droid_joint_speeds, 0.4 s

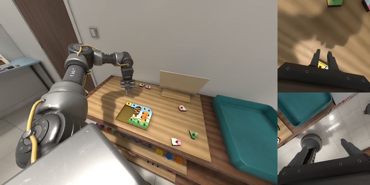R joints -17 138 27 111 -73 42 137, 421 -426 321, 0 0 -100, 0 -100 0, 110. L joints 112 58 -124 91 -73 8 -19, 515 507 73, 4 4 -100, 64 -77 0, 24. Torso joints 661. Base. Head 41 39. Camera 115 56 567, 59 50 -64, 65 -76 0

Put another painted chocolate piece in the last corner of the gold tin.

[0.00, 0.00, 0.00, 0.00, 0.00, 0.00, 0.00, 0.00, -0.13, -0.28, -0.18, -0.95, 0.21, 0.36, -1.30, 0.78, 0.000, 0.000, 0.000, 0.000, 0.00, 0.00]
